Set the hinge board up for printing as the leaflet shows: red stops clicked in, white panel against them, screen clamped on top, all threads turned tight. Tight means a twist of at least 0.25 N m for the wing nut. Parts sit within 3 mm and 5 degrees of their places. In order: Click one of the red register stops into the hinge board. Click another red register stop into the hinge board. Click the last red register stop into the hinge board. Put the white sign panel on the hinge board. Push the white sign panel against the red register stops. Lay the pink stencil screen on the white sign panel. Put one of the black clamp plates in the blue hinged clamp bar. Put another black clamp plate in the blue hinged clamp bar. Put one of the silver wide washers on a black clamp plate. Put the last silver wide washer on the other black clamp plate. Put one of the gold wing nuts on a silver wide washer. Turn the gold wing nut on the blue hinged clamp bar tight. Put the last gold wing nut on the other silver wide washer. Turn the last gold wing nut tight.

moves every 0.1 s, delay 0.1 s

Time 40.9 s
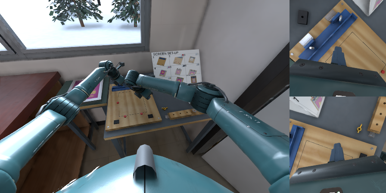C544 R508611364536587534567501426000e556561311 L470611396537587534567500426000e429572306 E500543

B522483447
B526480437
B529477431
B530476427
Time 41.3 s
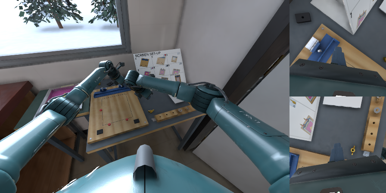C544 R508611364536587534567501426000e555561311 L470611396537587533567500426000e429572306 E500543

B530476426
B529477429
B527479434
B524481442
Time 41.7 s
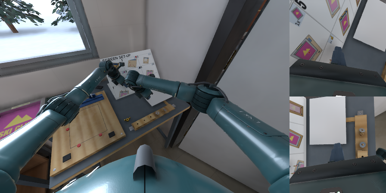C544 R508611364536587533567501426000e555561311 L470611396537587533567500426000e429572306 E500543

B520485453
B514489465
B508494479
hold
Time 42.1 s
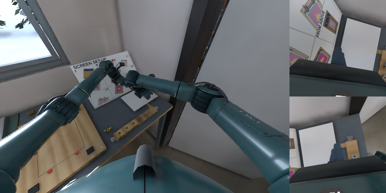C544 R508611364536587533567501426000e555561310 L470612396536587533567500426000e429572306 E500543

hold
hold
hold
hold
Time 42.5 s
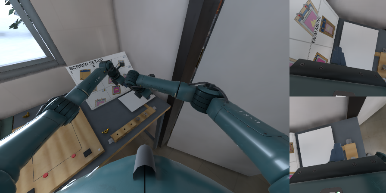C544 R508611364536587534567501426000e555561311 L470611396537587533567500426000e429572306 E500543

hold
hold
hold
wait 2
R499510501 L499510501
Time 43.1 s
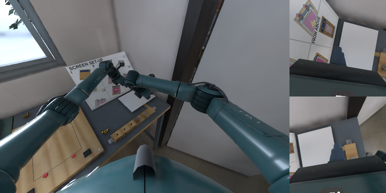C544 R508611364536587534567501426000e555561311 L470611396537587533567500426000e429572306 E500543

R498521502 L499520502
R498528502 L499527502500500499500
R498528502 L499527502
R499524502 L499523501
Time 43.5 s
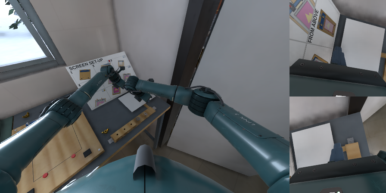C544 R508620364536587533567500426000e553565310 L469620397537587533567500426000e431574305 E500543

R499518501 L501516501
R500509500 L500508500
L500503500
R498500502 L501500498
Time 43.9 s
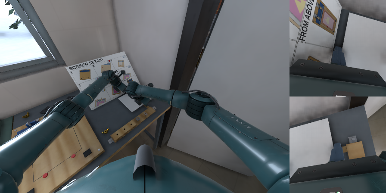C544 R507627365536587533567500426000e551568308 L469626397538586534567500426000e433575305 E500543

R496500504 L503500496
R496499504 L503500496
R496499504 L504500496
hold
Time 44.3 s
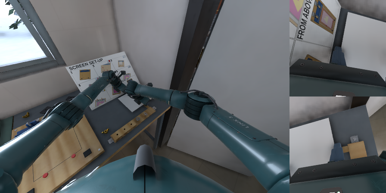C544 R506627366537587533567500426000e550568308 L470626396537586534567501426000e432576304 E500543

R496499502501499500500
hold
hold
R496493502 L506494497
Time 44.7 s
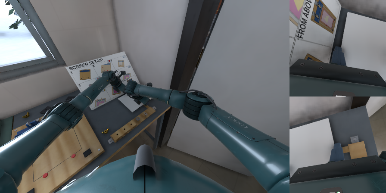C544 R506627366538587533567499426000e548567308 L470626396536587535568501426000e431577304 E500543

R496485502 L506486496
R497475499501497502500 L505476492499499499500
R497470495501495502500 L504471486499497499500
R499468488501491501500 L503469475499493498500
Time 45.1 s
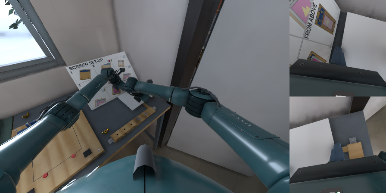C544 R507620365537587533568499427000e550565309 L469619394535587535569501428000e428576304 E500543

R501469483501488501500 L502470465499490498500e472514483
R501473483501488501500 L502475463499490498500
R500478485500490502500 L503480468499492498500
R498485489500492502500 L504487476499494498500
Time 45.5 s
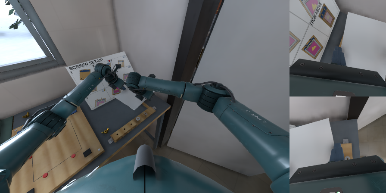C544 R509608359532586539578499438000e561561311 L467607382529586541579501439000e416580297 E500543

R497490494500494501500e508492501 L505491484499497498500
R496494497e504492501 L506496491
L506498495
L506499497499501499500
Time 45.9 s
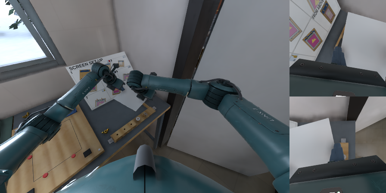C544 R509605356530586540582499442000e565558311 L467604377527586542583501444000e412582294 E500543

R496499501501499502500
L507500498
hold
hold
B500500501
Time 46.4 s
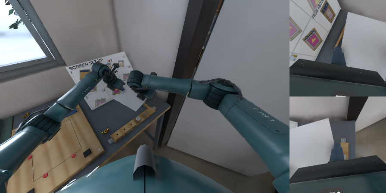C544 R509605356529587540582499442000e565558311 L467604376527587542583501444000e412582294 E500543

B499501506
B499501516
B498502528
B497503539
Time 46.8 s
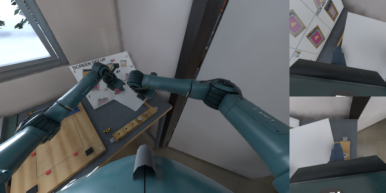C544 R509605356529587540582499442000e566558311 L467604376527587542583501444000e413582296 E500543

B497503549
B496504558
B496504566
B495505571
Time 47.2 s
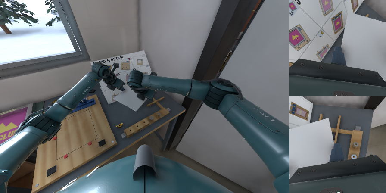C544 R509605356529587540582499442000e567558310 L467604376527587542583501444000e414582297 E500543

B495505575
B494505578
B494505579
B495505577
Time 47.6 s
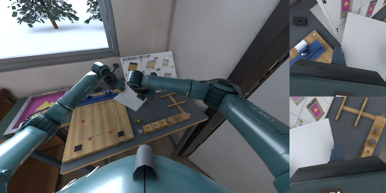C544 R509605356530587540582499442000e568558310 L467604376527587542583501444000e415582297 E500543

B495504574
B495504570
B496504563
B497504555
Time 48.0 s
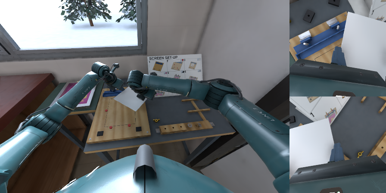C544 R509605356530587540582499442000e567558310 L467604376527587542583501444000e414582297 E500543

B497503546
B497502536
B498502525
B500501514
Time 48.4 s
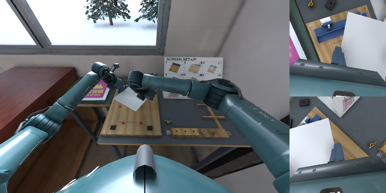C544 R510605356530587540582499442000e566558311 L467604377527587542583501444000e413582296 E500543

hold
hold
hold
hold
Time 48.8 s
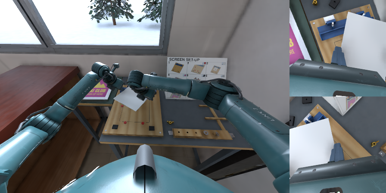C544 R509605356530587540582499442000e565558311 L467604376527587542583501444000e412582294 E500543

hold
hold
R497501501501495501500 L505502493499497498500
R498505502501490501500 L504505486499492498500
R500509504501484502500 L503509478500486498500
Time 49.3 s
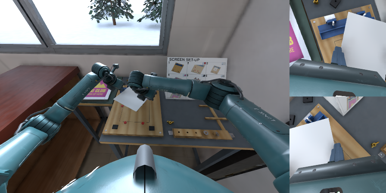C544 R510606356528586542584499446000e566558311 L467605375525587543585501448000e412582294 E500543

R501512505500479502500 L503512472500482499500
R500514505500476502500 L504515469499479499500
R498516504500476501500 L505517469499479498500
R497518502501479501500 L506519472500482498500
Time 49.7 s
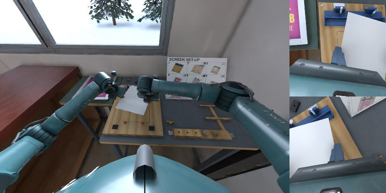C544 R512611358515587548596499472000e574559310 L465610364512587548597501474000e409588288 E500543

R496519501501484502500 L507520478500487498500
R495516499500490502500 L507517485500492499500
R494512498500494502500 L506512491499496499500
R494506498500496502500 L505506496
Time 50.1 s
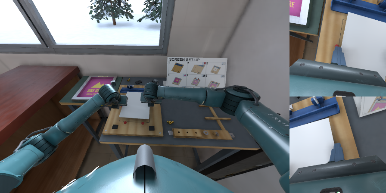C544 R512619359506587550599499490000e580562308 L466618356503587550600501492000e410594282 E500543

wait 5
L506499500
hold
hold
R494504499 L505504499500500498500
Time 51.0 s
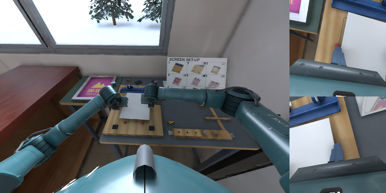C544 R512620359505587550600499492000e580563308 L466619355502587549600501493000e410595282 E500543

R494508500500497502500 L505509498
R493511500 L505511498500499499500
R494509499500497501500 L504509498
R498505498 L500505499
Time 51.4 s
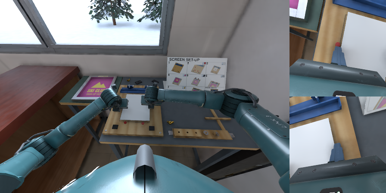C544 R512624359504587550600499493000e580564307 L466623355501587549600501496000e410596280 E500543

R502503498 L497503500500501498500
R503503498 L496503500
hold
hold
